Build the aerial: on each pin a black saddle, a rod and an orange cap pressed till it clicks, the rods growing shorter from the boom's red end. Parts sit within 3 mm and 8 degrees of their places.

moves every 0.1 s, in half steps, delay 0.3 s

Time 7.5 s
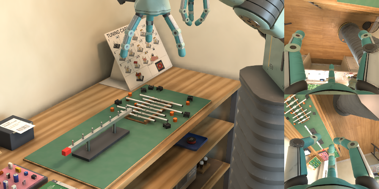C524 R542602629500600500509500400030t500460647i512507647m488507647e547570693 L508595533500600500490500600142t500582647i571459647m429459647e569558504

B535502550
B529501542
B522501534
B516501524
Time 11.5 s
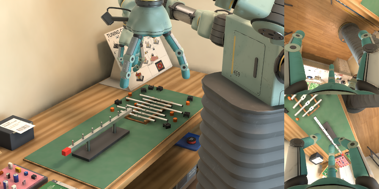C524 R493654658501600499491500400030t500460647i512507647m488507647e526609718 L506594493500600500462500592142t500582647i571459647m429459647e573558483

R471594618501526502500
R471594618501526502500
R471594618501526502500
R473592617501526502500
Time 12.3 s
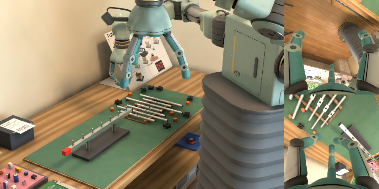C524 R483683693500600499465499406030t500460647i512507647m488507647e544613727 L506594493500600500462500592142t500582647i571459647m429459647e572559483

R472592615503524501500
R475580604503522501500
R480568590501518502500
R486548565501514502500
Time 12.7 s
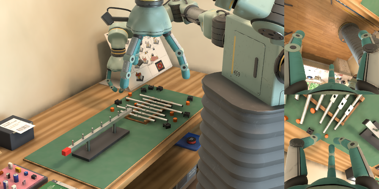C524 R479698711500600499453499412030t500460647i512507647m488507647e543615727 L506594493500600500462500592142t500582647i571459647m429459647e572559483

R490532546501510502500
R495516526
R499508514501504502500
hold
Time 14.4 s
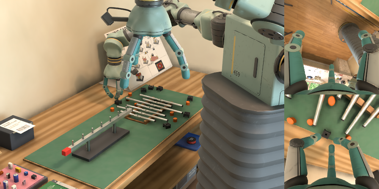C524 R474712729500600500441500419030t500460647i512507647m488507647e535617723 L506594493500600500462500592142t500582647i571459647m429459647e573559483

R509524504
R507528503
R503530501
R502530499
R503524498
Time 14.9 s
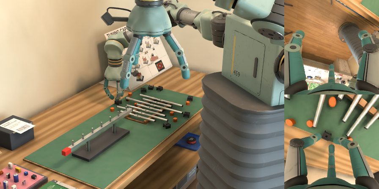C524 R475715729500600500441500419030t500460647i512507647m488507647e534617723 L506594493500600500462500592142t500582647i571459647m429459647e573559483

R503516498
hold
R503502498
hold
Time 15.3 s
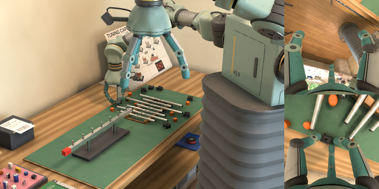C524 R474720729500600500441500419030t500460647i512507647m488507647e532619721 L506594493500600500462500592142t500582647i571459647m429459647e573559483

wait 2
R502496499t500508500i497498500m503498500
Rt500507501
Rt500507500i497498500m503498500
Rt500507500i496498500m504498500
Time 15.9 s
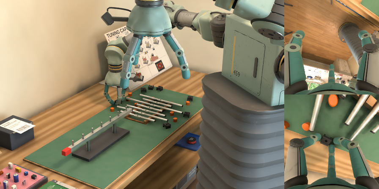C524 R475721729500600500441500419030t500460647i512507647m488507647e531619721 L506594493500600500462500592142t500582647i571459647m429459647e573559483

Rt500508500
Rt500508499i496498499m504498499
Rt500509498i495496498m504496498
Rt500512497i495495498m505495498
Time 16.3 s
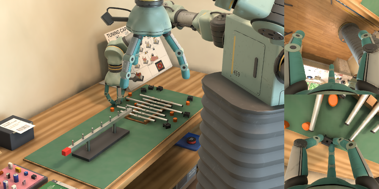C524 R475721729500600500441500419020t500468647i509505647m491505647e531619721 L506594493500600500462500592142t500582647i571459647m429459647e573559483

Rt500513496i495493497m505493497
Ri496492496m505492496
Rt500513495i497491496m503491496
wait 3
R503478493
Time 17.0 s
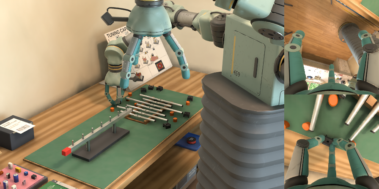C524 R474721729500600500441500419017t500471648i508506647m492506647e531619721 L506594493500600500462500592142t500582647i571459647m429459647e573559483

R500460484500498500500
R493442458500492500500
R487434426500482500500
R481432397500468500500
R476432376500456500500
R473434367500450500500
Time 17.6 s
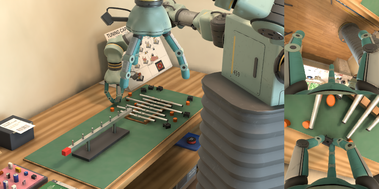C524 R474717728500600500442500419017t500471648i508506647m492506647e533618722 L506594493500600500462500592142t500582647i571459647m429459647e573559483

R471436361500446500500
R471440361500446500500
R472442358500446500500e442490467
R472444358500446500500e433486459
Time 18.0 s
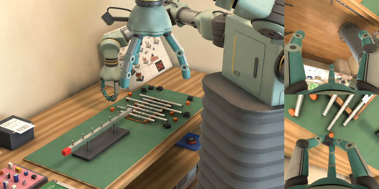C524 R471707711500600500458500409017t500471648i508506647m492506647e533617722 L506594493500600500462500592142t500582647i571459647m429459647e573559483

R472446355500446500500e426482452
R472450355500444500500
R472454355500444500500
R471460353500444500500
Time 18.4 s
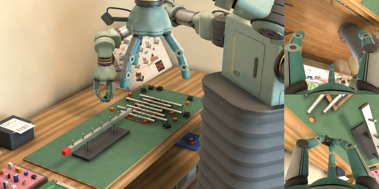C524 R466700693500600500482500402017t500471648i508506647m492506647e526615718 L506594493500600500462500592142t500582647i571459647m429459647e573558482

R470466352500446500500
R469474350500446500500
R471482349500446500500
R471488349498446501500
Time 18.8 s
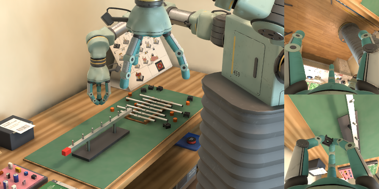C524 R461693669500600500514500401017t500471648i508506647m492506647e515613710 L506594493500600500462500592142t500582647i571459647m429459647e573559483

R471492349498446501500e422490384
R470494347498444501500e424494375
R470496347500444500500e430494367
R471496349500444500500
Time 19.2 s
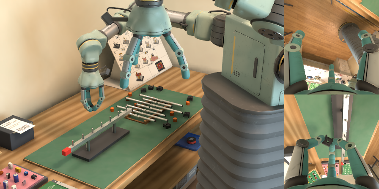C524 R456690647500600501541500409017t500471648i508506647m492506647e503612696 L506594493500600500462500592142t500582647i571459647m429459647e573558483

R472500351500446500500
R476508369498452501500
R481514392498460501500
R489522429498470501500
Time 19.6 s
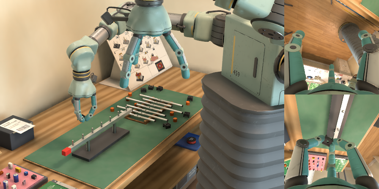C524 R451689624500600500565500424017t500471648i508506647m492506647e492610678 L506594493500600500462500592142t500582647i571459647m429459647e573558482

R495524461499480503500
R500520484499488503500
hold
R503504501500496500500
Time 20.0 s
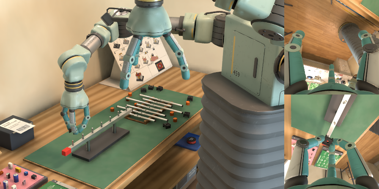C524 R447691606501600500581500441017t500471648i508506647m492506647e487612661 L506594492500600500462500592142t500582647i571459647m429459647e573558482

R503500501
hold
hold
hold
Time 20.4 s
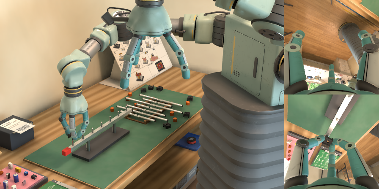C524 R447694604500600500584500446017t500471648i508506647m492506647e486614659 L506594493500600500462500592142t500582647i571459647m429459647e573558482

hold
hold
hold
hold
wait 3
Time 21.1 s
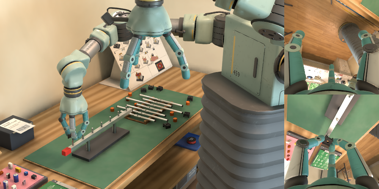C524 R447694604500600500584500446017t500471648i508506647m492506647e486614659 L506594493500600500462500592142t500582647i571459647m429459647e573558482

hold
R501498502
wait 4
R504500502
R503502505
R502506508
R501510506
R503512505
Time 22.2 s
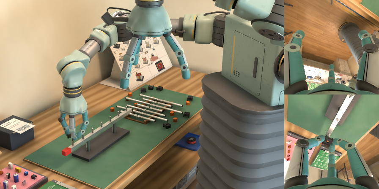C524 R447695604500600500584500446017t500471648i508506647m492506647e486614659 L506594493500600500462500592142t500582647i571459647m429459647e573558482

R502514503
R503514501
R503514501
R503512501
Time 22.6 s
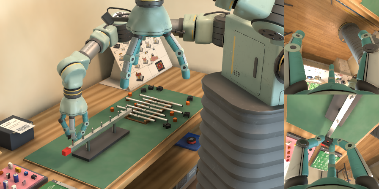C524 R447696605500600500584500446017t500471648i508506647m492506647e486615659 L506594493500600500462500592142t500582647i571459647m429459647e573558482

R503512501
R503512501
R503514501
R503516501
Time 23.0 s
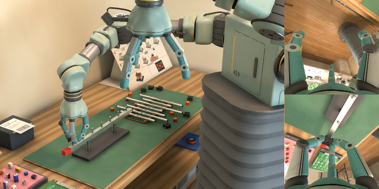C524 R447699605500600500584500446017t500471648i508506647m492506647e486616659 L506594493500600500462500592142t500582647i571459647m429459647e573558482

R503514501
R503514501
R503512501
R503510501
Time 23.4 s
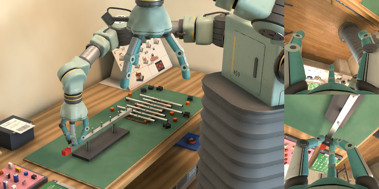C524 R447701605500600500584500446017t500471648i508506647m492506647e486618659 L506594492500600500462500592142t500582647i571459647m429459647e573558482

R503506501
hold
hold
hold
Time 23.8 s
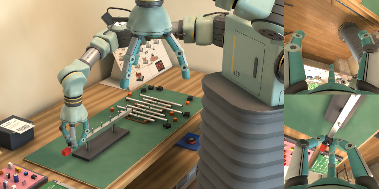C524 R447703605500600500584500446017t500471648i508506647m492506647e486619658 L506594493500600500462500592142t500582647i571459647m429459647e573558482

Rt500494499i503502500m497502500
Rt500495499
Rt500495499i503502500m497502500
Rt500493499i503501500m497501500
Rt500491500i501500500m499500500
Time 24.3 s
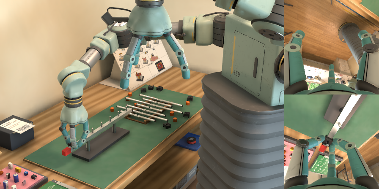C524 R447704605500600500584500446018t500470647i508506647m492506647e486620658 L506594493500600500462500592142t500582647i571459647m429459647e573558482

R503498501t500493501i499499500m501499500
hold
hold
Rm502498500
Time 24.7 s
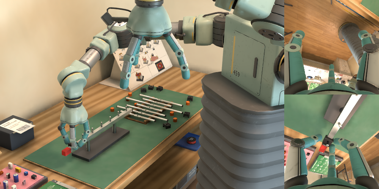C524 R447704605500600500584500446028t500461646i511508647m489508647e486620658 L506594493500600500462500592142t500582647i571459647m429459647e573558482

Ri498498500
Rm503497500
Ri498498500
Ri498498500m502497499
Ri498498499
R501494502m499498499
R503476501i500499499m497500500
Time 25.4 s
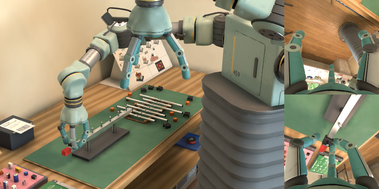C524 R447704605500600500584500446027t500457647i509507648m492506648e486620658 L506594492500600500462500592142t500582647i571459647m429459647e573558482

R505452504i502500499m496500500
R513422513i504501500m496501500
R528404530
R552410558500498500500i500500501m503500500
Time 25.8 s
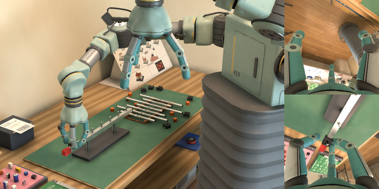C524 R447703605500600500584500446028t500457647i508506647m490507648e486620658 L506594492500600500462500592142t500582647i571459647m429459647e573558482

R576428587500494500500t500502500i499500500m502500500
R593454607500492500500t500502499i500500499m501500499
R575474588t500502499
R548486555m499500499
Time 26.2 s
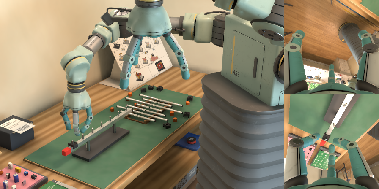C524 R451690609500600500585500447030t500457647i511507648m488507648e488612665 L506594492500600500462500592142t500582647i571459647m429459647e573558482

R521494522t500501500
hold
hold
hold
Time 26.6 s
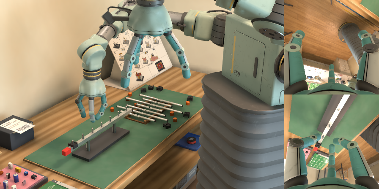C524 R461686622499600500586500449029t500460647i511507647m489507647e494608681 L507594493500600500462500592142t500582647i571459647m429459647e573558482

hold
hold
R509480506
R517468513
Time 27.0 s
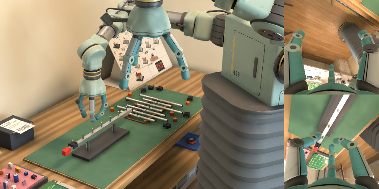C524 R461686622500600500586500449028t500460647i511507647m489507647e494608682 L506595492500600500462500592142t500582647i571459647m429459647e573558482

R537466538500498500500
R560478564500496500500
R581492594500494500500
R595502609500492500500
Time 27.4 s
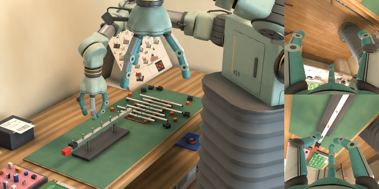C524 R462684623500600500586500449028t500460647i511507647m489507647e495607683 L506594493500600500462500592142t500582647i571459647m429459647e573558482

R601510619500492500500
R604516620500492500500
R604520620500492500500
R602522618502492499500
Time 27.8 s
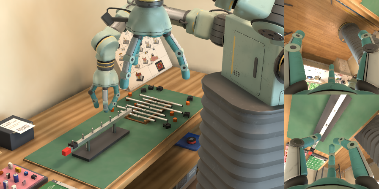C524 R471683634500600500587500451028t500460647i511507647m489507647e503607696 L506594492500600500462500592142t500582647i571459647m429459647e573558482

R602522618502492499500
R602524618502492499500 L503500498
R604524617500492500500
R602524618500490500500e664540569
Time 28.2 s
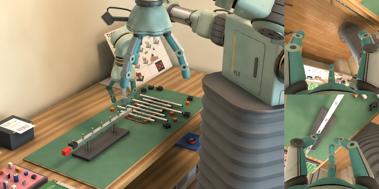C524 R488686655499600500590501456028t500460647i511507647m489507647e519611713 L506594493500600500462500592142t500582647i571459647m429459647e573558482

R602524618500490500500
R602524618
R603526615502492499500
R602526618502492499500e670504518
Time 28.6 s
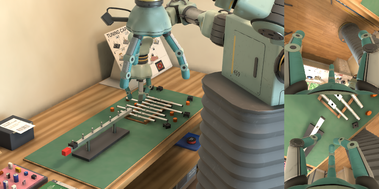C524 R503690673499600500592500460028t500460647i511507647m489507647e542616726 L506594493500600500462500592142t500582647i571459647m429459647e573559482

R602526618502490499500e667500506
R602526618
R602526618500492500500
R602528618500492500500
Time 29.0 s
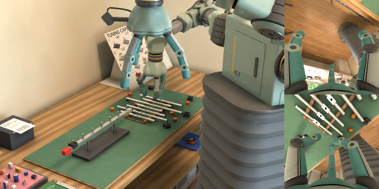C524 R518694690500600500593500464028t500460647i511507647m489507647e569620732 L506594493500600500462500592142t500582647i571459647m429459647e572559483

R601528619500490500500e627476474
R601528619503490501500e615480470
R602530618503490501500e600486467
R602530618502492499500e581474472
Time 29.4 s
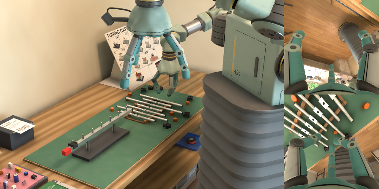C524 R533699708500600499595500468028t500460647i511507647m489507647e593618731 L506594493500600500462500592142t500582647i571459647m429459647e572559482

R602534618500492500500e555456478
R600534614500492500500e528438488
R588536601501492502500e509444495
R573536584503494501500
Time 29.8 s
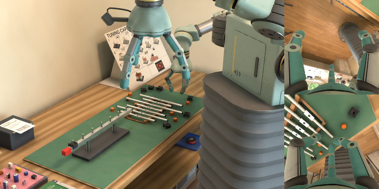C524 R548704726500600500596500472028t500460647i511507647m489507647e610615727 L506594493500600500462500592142t500582647i571459647m429459647e572559483

R548534555
R528530530
R512522512500498500500
R505514504500498500500
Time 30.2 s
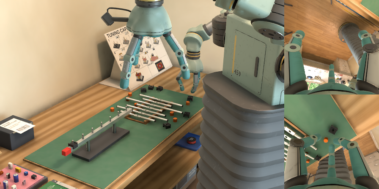C524 R560710741500600499597500476028t500460647i511507647m489507647e613607725 L506595493500600500462500592142t500582647i571459647m429459647e572559483

R503506501
hold
hold
R503498498
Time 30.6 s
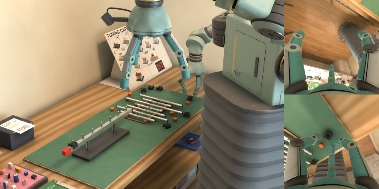C524 R562714744500600500597500477028t500460647i511507647m489507647e613609725 L506594493500600500462500592142t500582647i571459647m429459647e572559483

hold
hold
hold
hold
R501498497
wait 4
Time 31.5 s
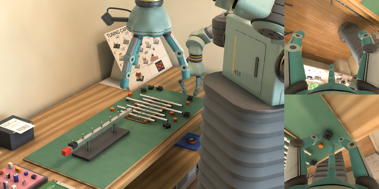C524 R562714744500600500597500477028t500460647i511507647m489507647e613609725 L506594493500600500462500592142t500582647i571459647m429459647e572559483

R504512500
R507524500
R507534500
R505536501
R503528501
R503518501
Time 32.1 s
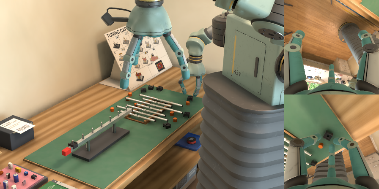C524 R562715743500600500597500477028t500460647i511507647m489507647e613610725 L506594493500600500462500592142t500582647i571459647m429459647e572559483

R502508499
hold
hold
hold
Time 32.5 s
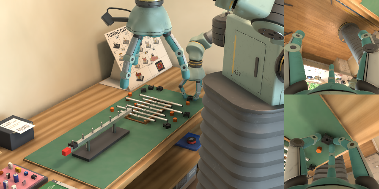C524 R563720744500600500597500477028t500460647i511507647m489507647e612614726 L506594493500600500462500592142t500582647i571459647m429459647e572559483

Rt500506501i497498500m503498500
hold
Rt500507500i497498500m503498500
Rt500508500i497498500m503498500
Rt500508499
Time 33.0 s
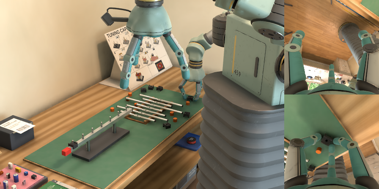C524 R563721744500600500597500477027t500461647i511507647m489507647e611614726 L506594493500600500462500592142t500582647i571459647m429459647e572559483

Rt500508499m503498499
Rt500510498i497496499m503496499
Rt500511497i496494498m504494498
Rt500512496i495493496m504493497
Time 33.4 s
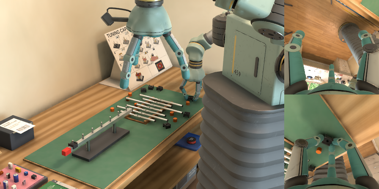C524 R563721744500600500597500477019t500468648i508505647m492505647e611614726 L506594493500600500462500592142t500582647i571459647m429459647e572559483

Rt500513496i497492496m504491496
hold
hold
R498480492
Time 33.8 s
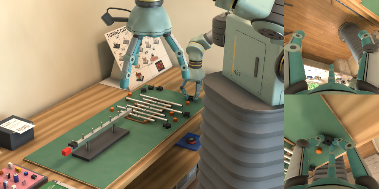C524 R563721744500600500597500477017t500470648i507506648m493506648e611614726 L506594493500600500462500592142t500582647i571459647m429459647e572559483

R490464483e503480498
R467454457e490474504
R444452431500504500500e479480508
R421456405500506500500e460490515
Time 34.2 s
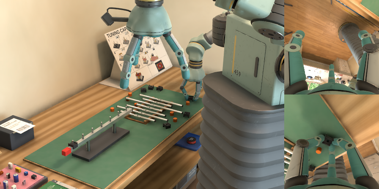C524 R563721744500600500597500477016t500470648i508505647m493505647e611614726 L506594493500600500462500592142t500582647i571459647m429459647e572559483

R409460389500508500500
R402464382500508500500
R399466377500510500500
R398466375500510500500e402522524
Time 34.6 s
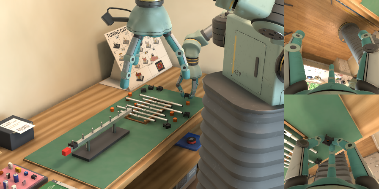C524 R556714736500600500597500476016t500470648i508505647m493505647e610611727 L506594493500600500462500592142t500582647i571459647m429459647e572559483

R400468374500510500500e392530523
R398468375501510502500
R399470377499510503500
R398470375498510501500
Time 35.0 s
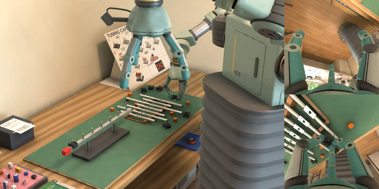C524 R541709718501600500596500472016t500470648i508505647m493505647e598612730 L506594493500600500462500592142t500582647i571459647m429459647e572559483

R398470375498510501500
R398470375500510500500
R398470375500510500500
R398472375500510500500
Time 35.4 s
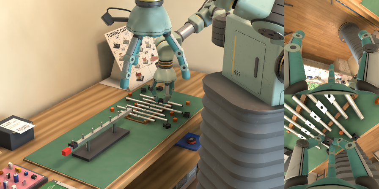C524 R525705699500600500594500467016t500470648i508505647m493505647e579616733 L506594493500600500462500592142t500582647i571459647m429459647e572559483

R400472374498510501500
R400472374498510501500
R398474375498510501500e328478418
R398474375500510500500e337474403
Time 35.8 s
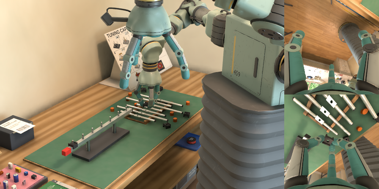C524 R509701681500600500592500462016t500470648i508505647m493505647e553617730 L506594493500600500462500592142t500582647i571459647m429459647e572559483

R398476375500510500500e347470392
R398476375501510502500
R400478374501510502500
R397480373499510503500
